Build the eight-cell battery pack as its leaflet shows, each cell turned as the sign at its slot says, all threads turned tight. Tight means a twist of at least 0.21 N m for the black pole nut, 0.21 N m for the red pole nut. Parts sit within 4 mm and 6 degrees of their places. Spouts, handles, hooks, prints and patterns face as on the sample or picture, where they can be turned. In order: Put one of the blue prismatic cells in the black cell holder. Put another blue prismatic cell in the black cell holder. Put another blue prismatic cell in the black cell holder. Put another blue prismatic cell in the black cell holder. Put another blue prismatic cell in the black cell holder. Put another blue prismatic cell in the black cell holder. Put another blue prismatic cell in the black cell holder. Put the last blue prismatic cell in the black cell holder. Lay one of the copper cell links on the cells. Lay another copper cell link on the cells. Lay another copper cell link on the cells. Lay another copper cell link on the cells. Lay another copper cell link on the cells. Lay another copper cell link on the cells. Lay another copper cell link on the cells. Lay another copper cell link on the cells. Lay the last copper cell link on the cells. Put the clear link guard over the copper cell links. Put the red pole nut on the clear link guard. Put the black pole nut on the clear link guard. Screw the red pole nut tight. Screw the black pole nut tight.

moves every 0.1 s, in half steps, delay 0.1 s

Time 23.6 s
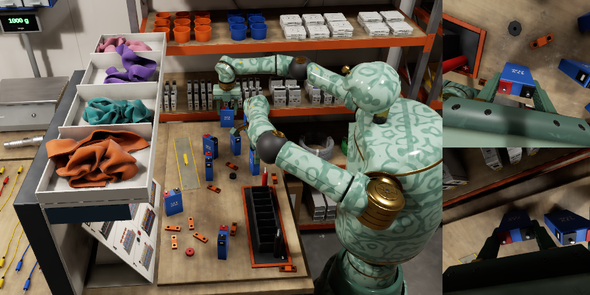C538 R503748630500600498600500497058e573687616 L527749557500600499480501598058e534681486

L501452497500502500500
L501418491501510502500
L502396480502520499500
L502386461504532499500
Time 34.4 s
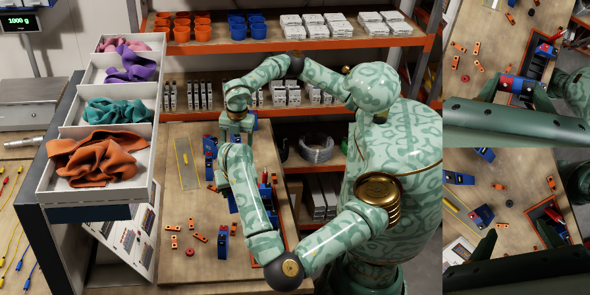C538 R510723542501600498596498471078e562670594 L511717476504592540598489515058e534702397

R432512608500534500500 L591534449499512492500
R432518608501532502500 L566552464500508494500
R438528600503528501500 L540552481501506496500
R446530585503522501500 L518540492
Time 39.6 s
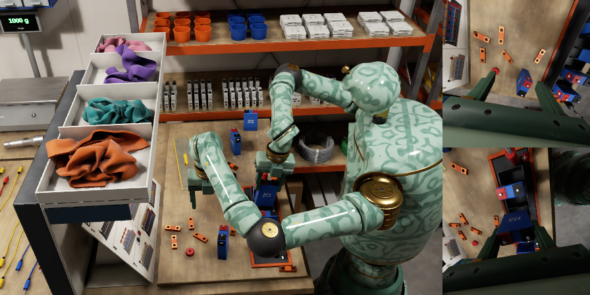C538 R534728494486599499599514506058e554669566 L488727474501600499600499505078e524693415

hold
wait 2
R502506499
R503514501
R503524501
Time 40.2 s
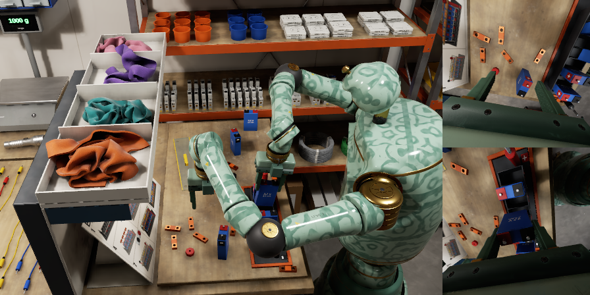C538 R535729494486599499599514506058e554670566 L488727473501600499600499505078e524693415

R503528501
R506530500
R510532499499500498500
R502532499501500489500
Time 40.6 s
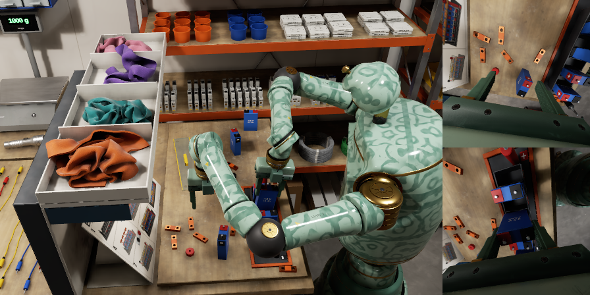C538 R535735494486599499599514506058e553673566 L488727473501600499600499505078e524693415

R491532499500500481500
R491534499501500477500
R492534501501500483500
R496524501501500491500
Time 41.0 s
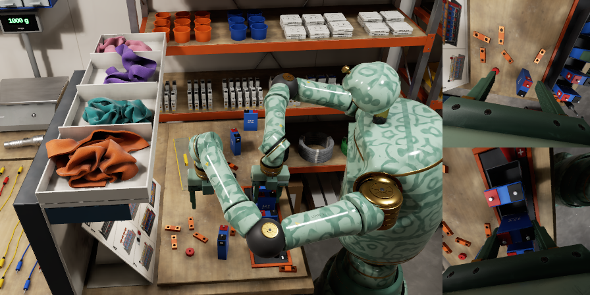C538 R534742493497600499600503506058e551679565 L488727473501600499600499505078e524693415

R500514500501500496500
R500504500
hold
hold
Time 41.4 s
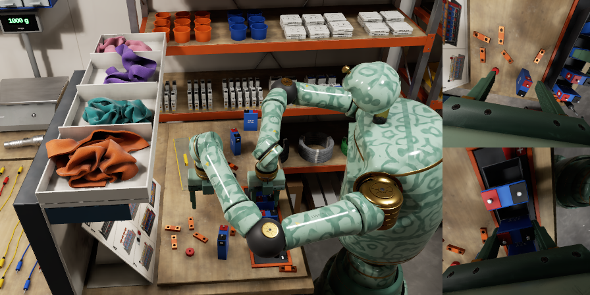C538 R533746493502600499600498506058e551682563 L488727473501600499600499505078e524693415

R500500500500500500514
hold
hold
hold
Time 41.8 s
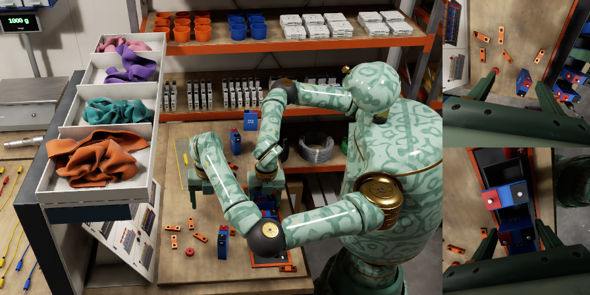C538 R533746493502600499600498506072e551682563 L488727473501600499600499505078e524693415

hold
R502496499
R502484499
R500464500
R499448511
R500442527
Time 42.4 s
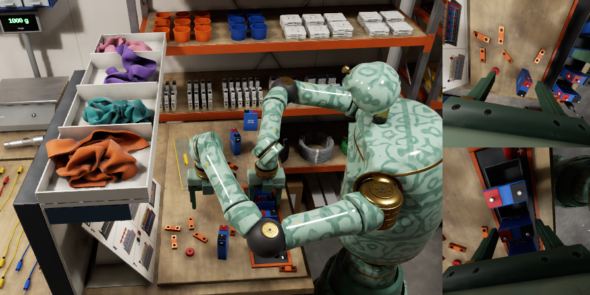C538 R533743493502600499600498506072e551680563 L488727473501600499600499505078e524693415

R498446558
R497456594500502500500
R497466621500502500506 L502498514501496502500
R499476631500504500500 L501500535503488501500
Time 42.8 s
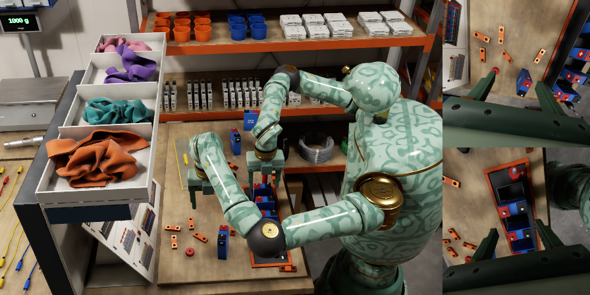C538 R532732505501600499600499506072e554673574 L488727473501600499600499505078e524693415

R498484635 L500500563507474502500
R496490636 L498500589511456503500
R496492636502502499500 L496500611514442504500
R498494635502504499500 L496500617517434507500
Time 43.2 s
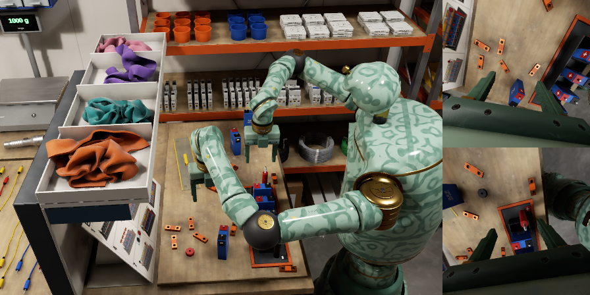C538 R531728532501600498600499504078e564670598 L488727485499600504597500524078e522693423

R498496635 L496500617518430511500e489502571
R497500633502504499500 L494502611517428513500
R495500634 L494502609515428514500
R498502635502504499500 L493502607513428515500
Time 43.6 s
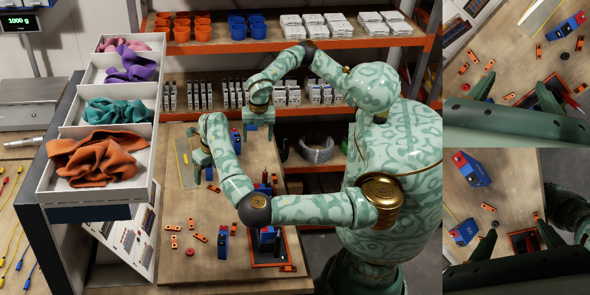C538 R530727560501600499600499502078e578670615 L486728509489599512574501567078e519692438

R499504637 L492504610512428517500
R497506638500504500500 L492506612509428520500
R496508636 L493508607506434519500
R498508635502502499500 L494510599505446515500
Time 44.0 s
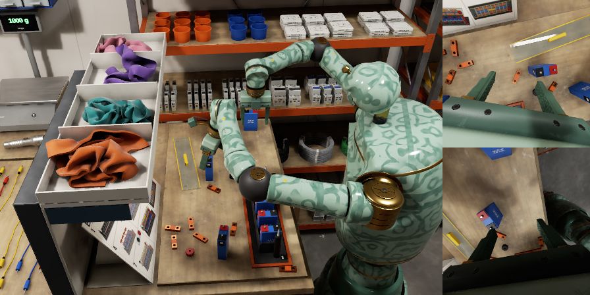C538 R529728587500600498600500499078e591673625 L485729532471595508531501595078e521687459

R498510629 L496514577504460511500
R497512621503502501500 L498516551501476508500
R496514598 L498512526500488506500
R499516568 L499504509501494504500
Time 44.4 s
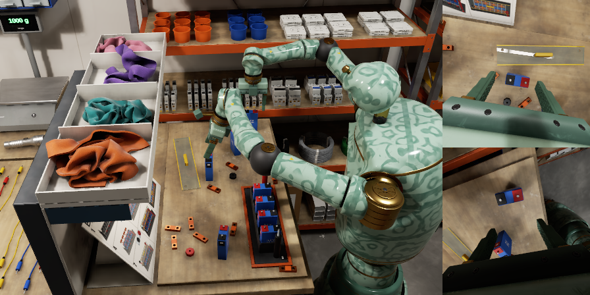C538 R528730614500600498600500498078e599675630 L484732548462593499501501600078e530687481

R500512538502502499500 L500500500
hold
R499500504
hold
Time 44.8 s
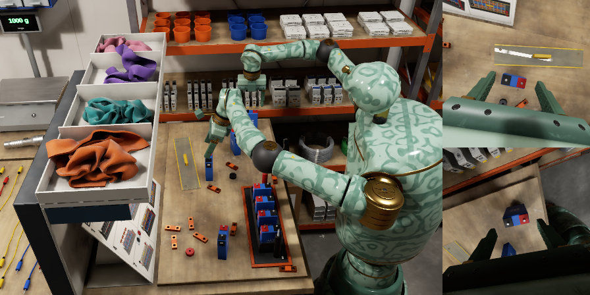C538 R527733624500600498600500497078e600677631 L483733550461592499499501600078e531687483

hold
R502518499 L501518497
R502540499 L501538497500502500500
R503556501502500499500 L501556497
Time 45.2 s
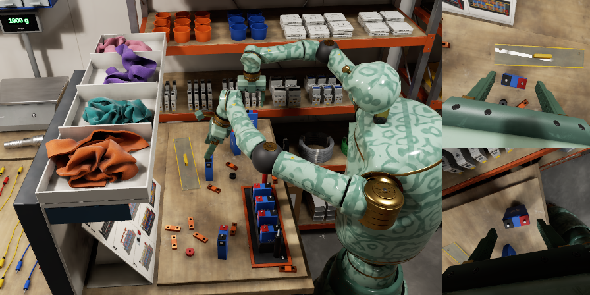C538 R528735624500600498600500497078e600677631 L483735550461592499499501600078e531688483

R500558500 L502558499
R502546499 L502548499
R502530499 L502530499
R502514499 L502516499
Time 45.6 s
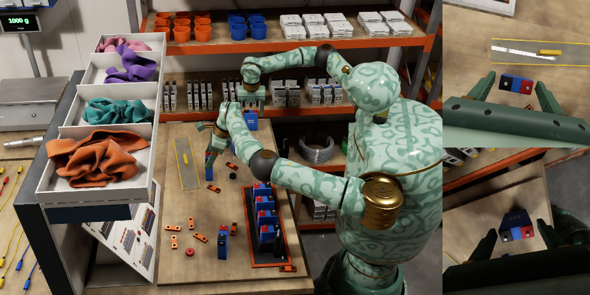C538 R527746624500600499600500497078e599682632 L483746549461592499500501600078e530694482

R502506499 L502506499
hold
hold
R499498498500500500469 L502500499500500500469
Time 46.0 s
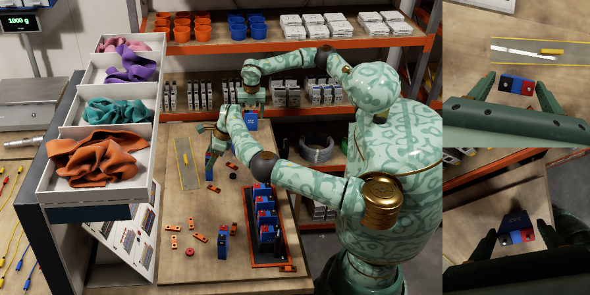C538 R528748624500600499600500497078e599683632 L484748549461592499500501600078e530696482

hold
R500500500
hold
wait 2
L500478500
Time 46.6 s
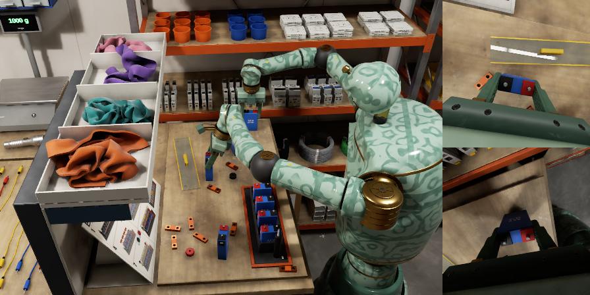C538 R527748624500600499600500497058e599683632 L484748550461592499500501600058e530696482

L503456497500502500500
L515432480502512499500
L527420462504524499500
L541422438504540499500
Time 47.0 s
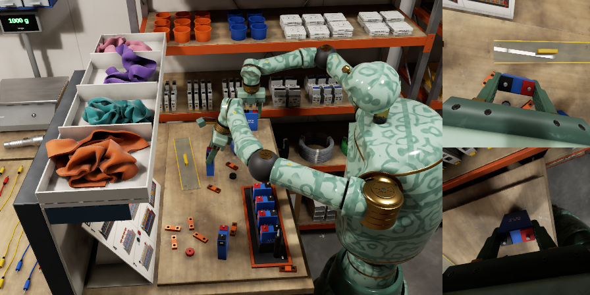C538 R528748624500600499600500497058e599683632 L486738547461592502505500600058e528692479

L553430424504552499500
L562438414506560498500
L566446413507566496500
L569452410504572494500
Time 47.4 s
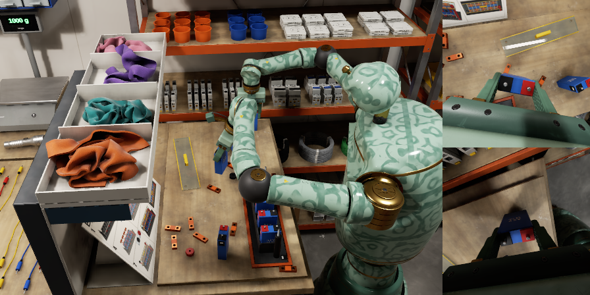C538 R527748624500600499600500497058e599683632 L497725532466592520542496591058e520687453

L571458407504574494500
L572464405504576494500
L573470402504576492500
L575476400504572492500
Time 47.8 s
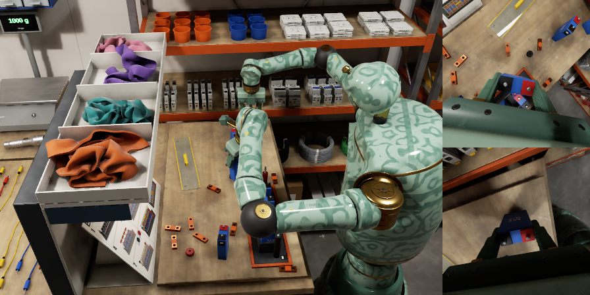C538 R527748624500600499600500497058e599683632 L511717513486592537582490557058e521690428

L575484400502566493500
L571498407501556496500
L561510421501544496500
L540522447501530496500
